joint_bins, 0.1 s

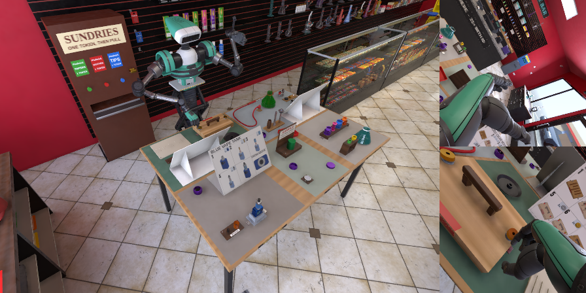R joints 37 69 -70 123 26 -47 52, 392 -195 62, 0 0 -100, 95 33 0, 23, tips 15 19 124, 14 72 125, 7 44 74, -10 40 66, -22 39 60. L joints 58 29 3 132 44 -88 121, 449 178 688, 56 -82 14, -83 -53 18, 96, tips 15 12 123, 21 -106 124, 4 -106 125, -13 -107 122, -28 -104 102. Torso joints 332. Base. Camera 1752 -942 1136, -62 45 -65, 60 80 -2

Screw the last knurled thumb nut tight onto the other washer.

128 123 128 127 127 124 129 61 128 128 128 128 128 128 128 128 128 128 128 128 128 128 128 128 128 127 128 127 128 128 255 128 128 128 128 128 128 128 128 128 128 128 128 128 128 128 128 128 128 128
